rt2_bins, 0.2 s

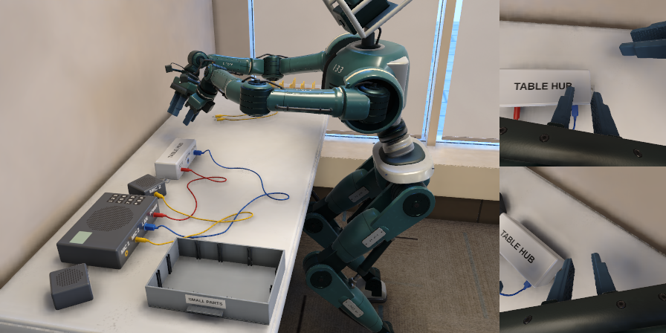R 687 -164 878, 45 37 -81, 64 -77 0, 26. L 609 -57 888, 53 -22 -82, -38 -92 0, 26. Base. Camera 286 1517 1525, 7 -88 -46, -100 -6 -4

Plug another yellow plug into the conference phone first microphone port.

0 128 128 128 128 128 128 194 128 128 128 128 128 128 196 128 107 125
